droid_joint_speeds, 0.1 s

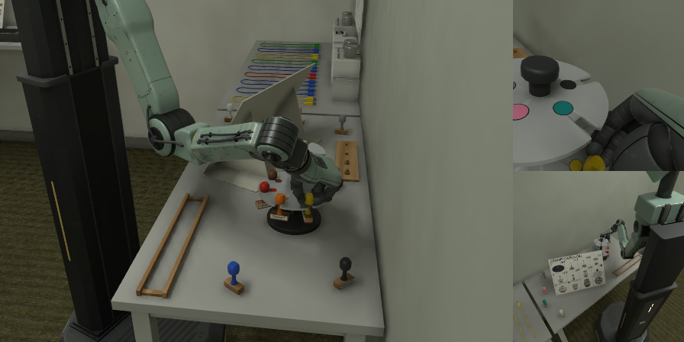R joints 12 21 89 43 -104 -42, 587 50 115, -27 22 -94, 63 77 0, 17, tips 19 39 148, 30 75 149, 8 74 149, -13 52 67. Torso joints 688. Base. Camera 1007 -879 728, -46 75 -47, 86 52 0

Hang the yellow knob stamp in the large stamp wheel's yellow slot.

[0.10, -0.39, 0.62, -0.16, 0.27, 0.57, 0.98, 0.000, 0.000, 0.000, 0.000, 0.000, 0.000, 0.000, 0.000, 0.000, 0.000, 0.000, 0.000, 0.000, 0.000, 0.000, 0.00]
